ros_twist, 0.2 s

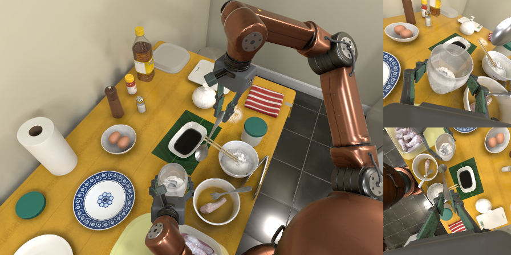R 560 -236 325, 1 10 -99, 98 -20 -1, 19. L 633 -55 99, 34 -74 -57, -91 -42 0, 99. Camera 452 228 928, 23 -51 -83, -89 -46 4

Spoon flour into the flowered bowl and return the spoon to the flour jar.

right_twist: {linear: {x: 0.109, y: 0.192, z: 0.000}, angular: {x: -0.26, y: 0.06, z: -0.02}}
right_gripper: {position: 0.000}
left_twist: {linear: {x: 0.000, y: 0.000, z: 0.000}, angular: {x: 0.00, y: 0.00, z: 0.00}}
left_gripper: {position: 0.092}
